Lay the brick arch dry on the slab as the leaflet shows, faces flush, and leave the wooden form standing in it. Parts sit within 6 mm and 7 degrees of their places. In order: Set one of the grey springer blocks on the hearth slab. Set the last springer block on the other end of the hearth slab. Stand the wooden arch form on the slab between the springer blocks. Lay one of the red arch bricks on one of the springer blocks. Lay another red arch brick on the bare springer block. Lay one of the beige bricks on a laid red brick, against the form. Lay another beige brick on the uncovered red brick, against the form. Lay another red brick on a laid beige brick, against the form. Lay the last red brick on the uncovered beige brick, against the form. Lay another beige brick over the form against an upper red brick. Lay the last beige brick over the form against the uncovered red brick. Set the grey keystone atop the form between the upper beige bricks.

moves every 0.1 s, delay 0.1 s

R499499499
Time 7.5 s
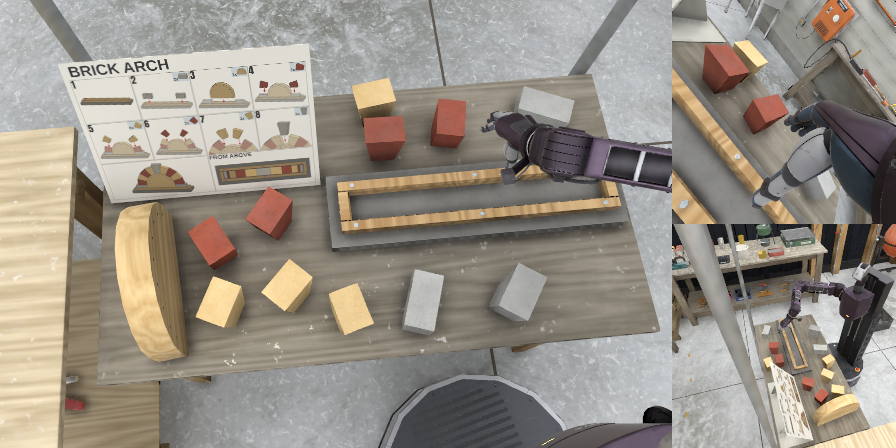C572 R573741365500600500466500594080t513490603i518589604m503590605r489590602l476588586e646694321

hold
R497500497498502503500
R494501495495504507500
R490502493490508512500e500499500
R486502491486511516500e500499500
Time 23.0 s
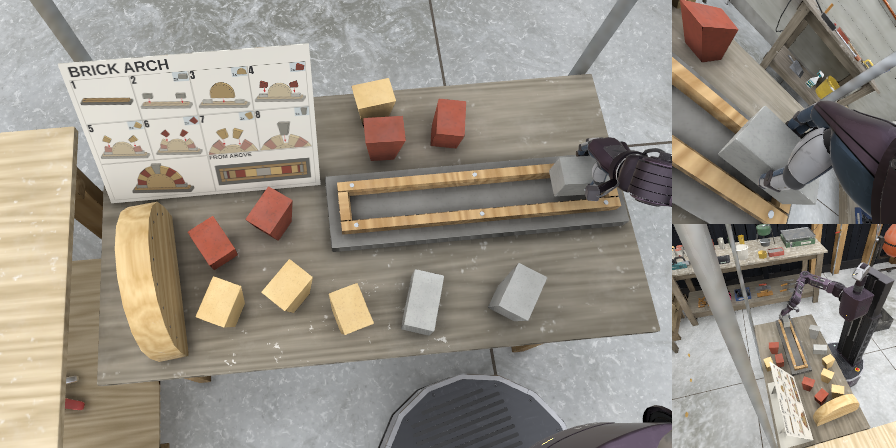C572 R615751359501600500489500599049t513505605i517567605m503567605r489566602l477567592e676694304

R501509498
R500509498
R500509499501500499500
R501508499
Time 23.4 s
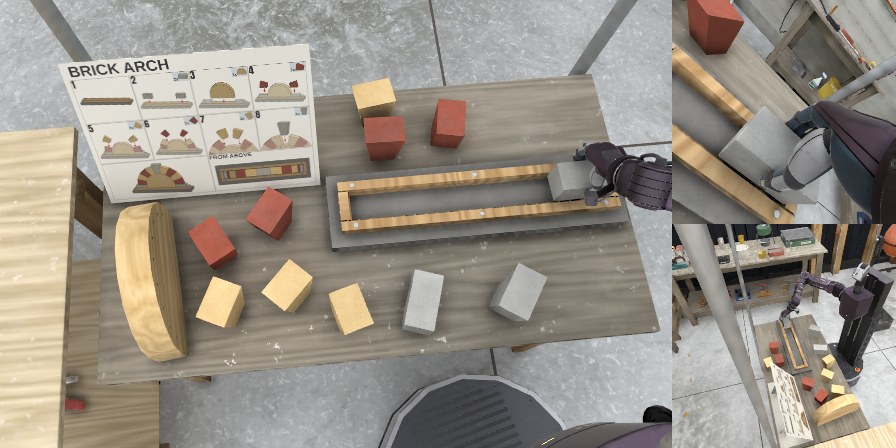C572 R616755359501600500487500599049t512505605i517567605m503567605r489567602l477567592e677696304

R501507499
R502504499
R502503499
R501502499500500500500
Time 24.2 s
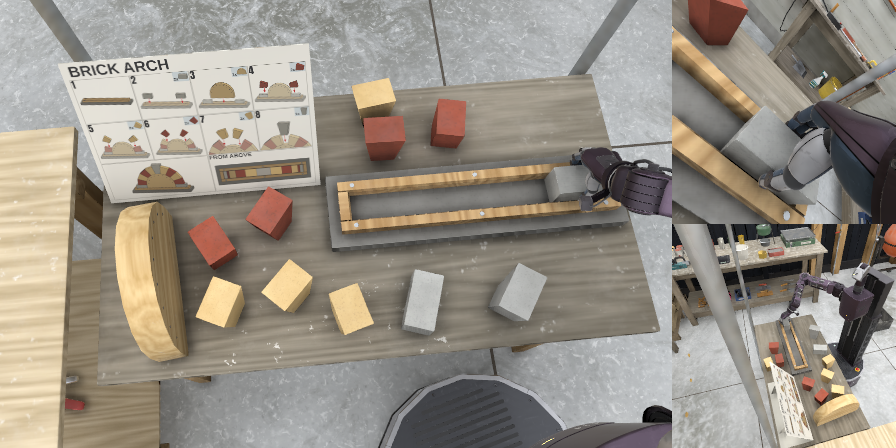C572 R616761359502600500487500599049t513505605i517567605m503567605r489566602l477567592e676698304

R500500499t498533494i500481496m501490498r501494499l499499500
Rt499512499i500494499m500496499r500498500l500499500
Rt500499500i500501500m500501500r500501500l500501500
Rt500497500i500503500m500503500r500504500l500504500
Rt500496500i500505500m500505500r500506500l501504500
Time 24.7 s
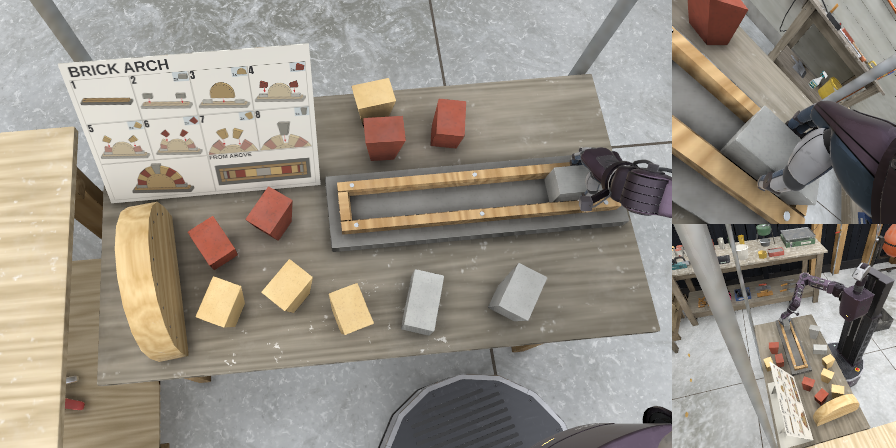C572 R616761360502600501487500599052t513503605i517568605m503568605r489567602l477567592e676698304

Rt499493500i500512500m500513500r500512500l500510499
Rt500495500i500510500m500510500
Rt500500499m500506500
R499498499t500498500i501505500m500505500r500506500l499507497
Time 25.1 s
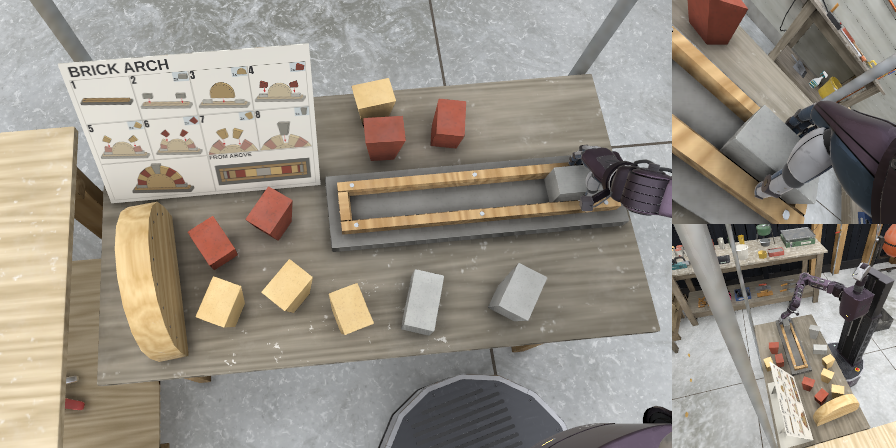C572 R617761359502600500487500599069t513497605i517578605m503578605r489578603l477577591e676698304

R499490499
R499480498
R500474498500499500500l500502499
R500472497500497500500
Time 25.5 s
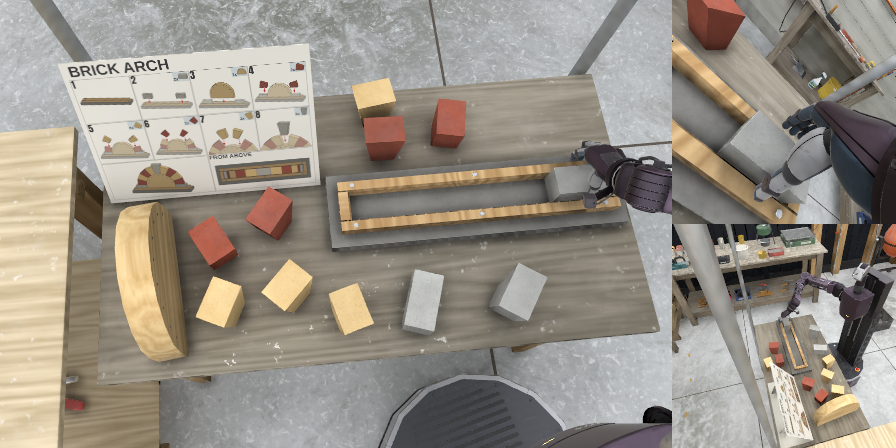C572 R617758359502600500487500599076t513495605i518583605m503583605r489583603l476583588e677697304

R504476493500492500500
R507481488500487500500
R511485483499483501500
R513486481499482501500
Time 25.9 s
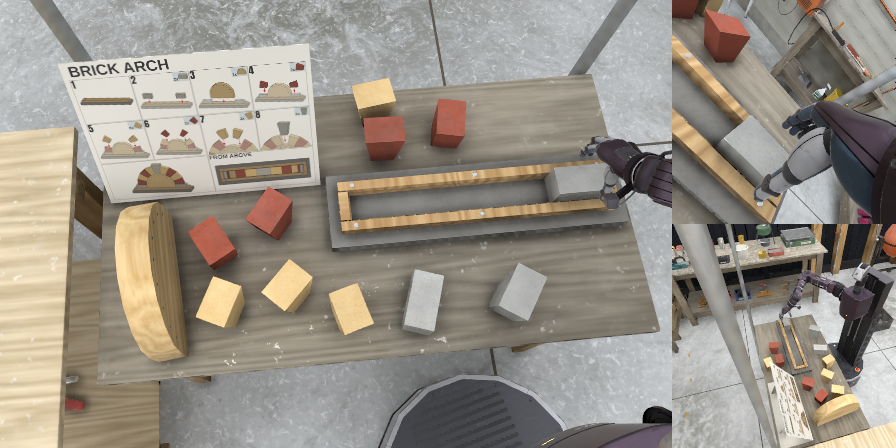C572 R619748356502600500474500597076t513495605i518583605m503583605r489584603l477584588e681695300

R515488480499482500500
R513490481499483500500
R511493484499486500500
R508496489500490501500
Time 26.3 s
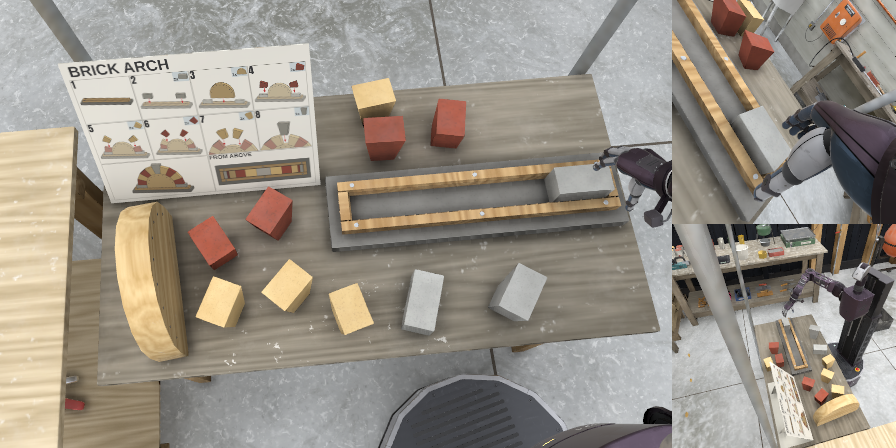C572 R624743348501600500452501588076t513495605i518583605m503583605r489584603l477584588e689697290

R504498494500494500500
hold
hold
hold
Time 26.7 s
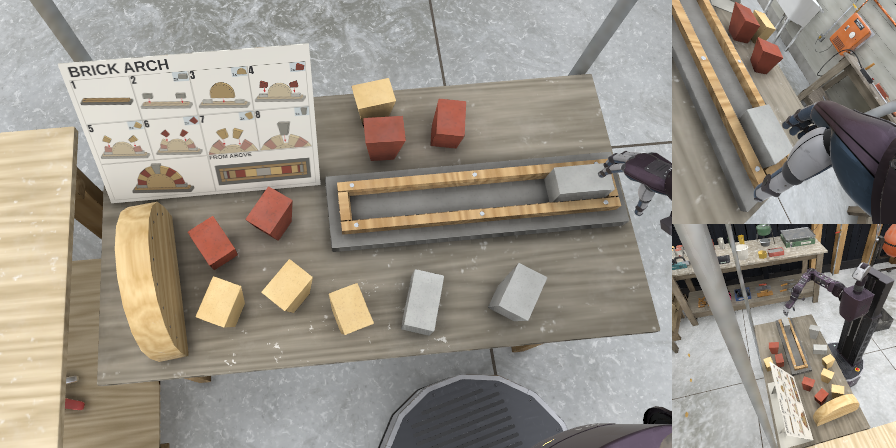C572 R626743346501600500445501584076t513495605i518583605m503583605r489584603l477584588e692698286

hold
hold
R500500500
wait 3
B500502500
B501508500
R498500499 B502518500
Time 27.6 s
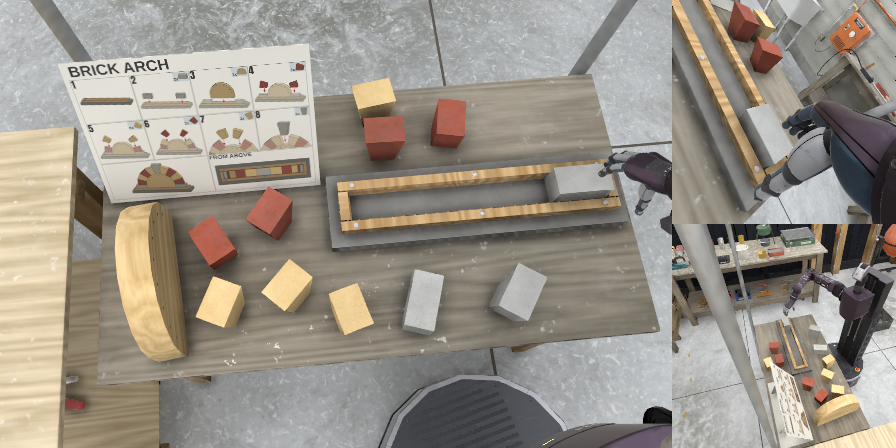C572 R626743347501600499446501584076t513495605i518583605m503583605r489584603l477584588e691698286

B503528500
B504536500
B505544500
B506551500
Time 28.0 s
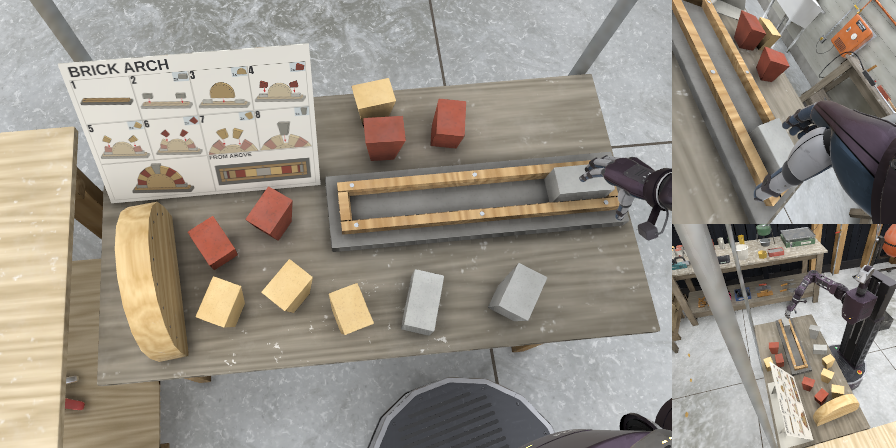C572 R617743344501600499446501584076t513495605i518583605m503583605r489584603l477584588e681698284

B507557499
B508562499
B508566500
B507568500
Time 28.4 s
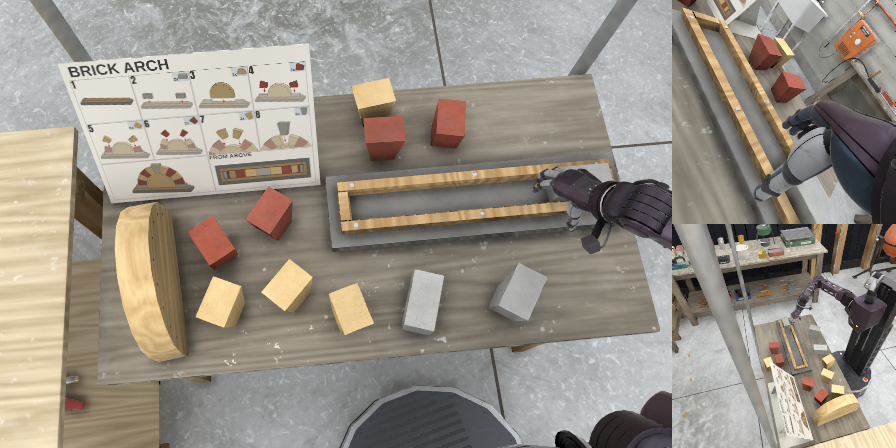C572 R592743338501600499446501584076t513495605i518583605m503583605r489584603l477584588e657698278

B508570500
B508568500
B508567499
B507565499
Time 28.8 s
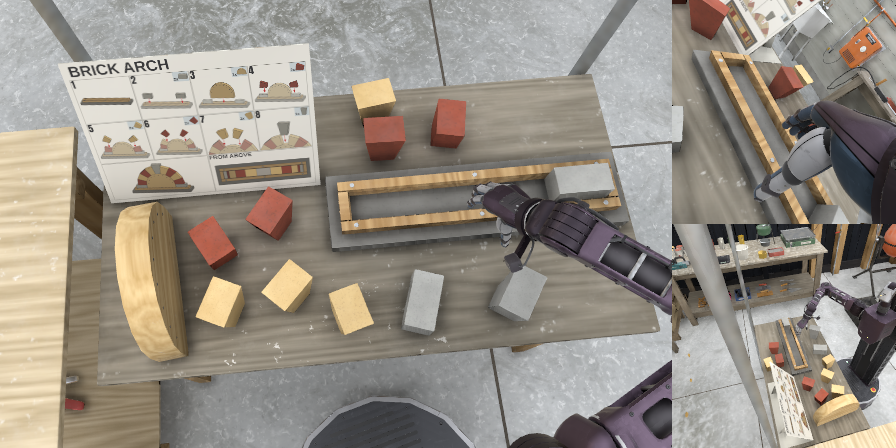C572 R563743332501600500446501584076t513495605i518583605m503583605r489584603l477584588e628698271

B507561500
B506555500
B506548500
B505541500
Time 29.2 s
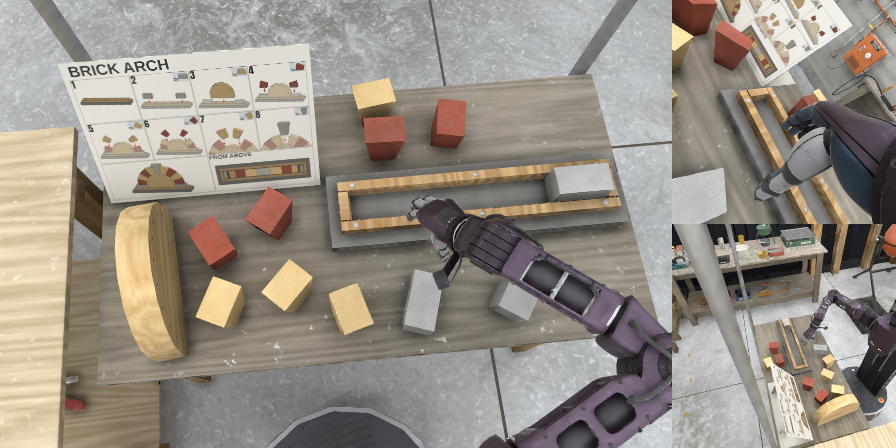C572 R537743326501600499446501584076t513495605i518583605m503583605r489584603l477584588e603698265

B504532500
B503524500
B502515500
hold
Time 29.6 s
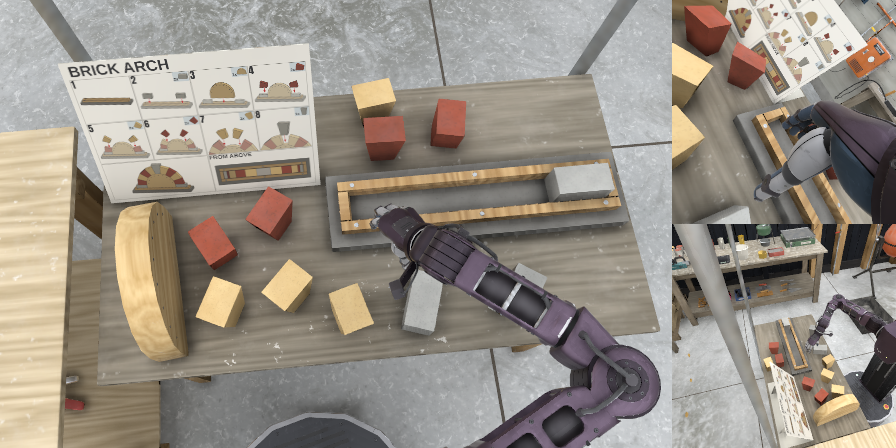C572 R522743322501600499446501584076t513495605i518583605m503583605r489584603l477584588e588698261

hold
R501500499 B500500500
R502499495500497500500
R504498491500492500500
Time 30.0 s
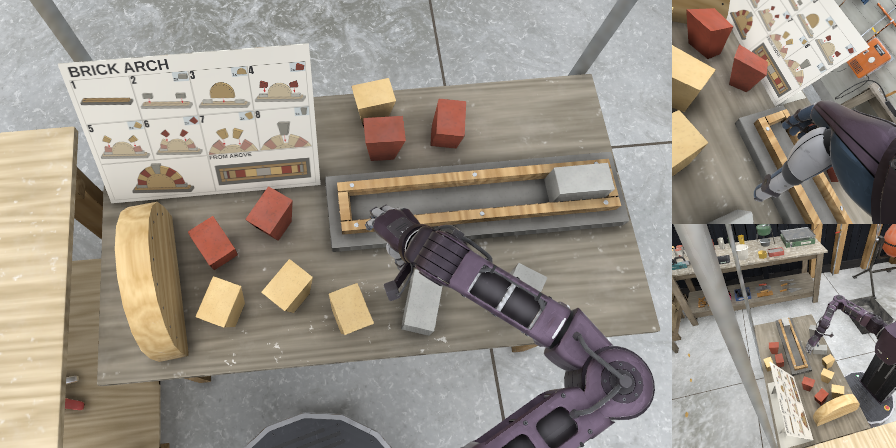C572 R522743322501600499446501584076t513495605i518583605m503583605r489584603l477584588e587698261

R510498487500488500500
R516500483500485501500
R518502480500482500500
R518504480499481500500
